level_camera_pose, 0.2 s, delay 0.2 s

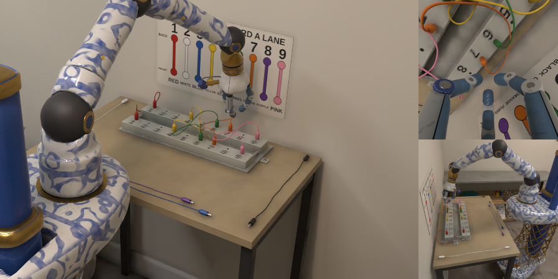R 115 829 1664, 11 96 27, 32 -30 90, 21, tips 0 -18 146, 17 10 146, -16 9 146. Base. Camera 940, 2 49 87, 100 -5 0
R529707666511596527532470590021t500500500i500500500m500500500 B500500500

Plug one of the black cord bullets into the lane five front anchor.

R538708661516598510580482558021
